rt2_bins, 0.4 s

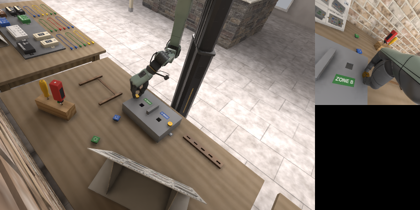R 297 364 83, 7 3 -100, 87 48 8, 9, tips 14 35 148, 22 72 151, 8 54 76, -13 52 67. Base. Camera 317 1163 835, -13 -69 -71, -99 2 17

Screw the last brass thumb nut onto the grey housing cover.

0 128 128 128 127 129 121 255 130 128 128 127 129 129 128 128 128 128 128 128 128 128 128
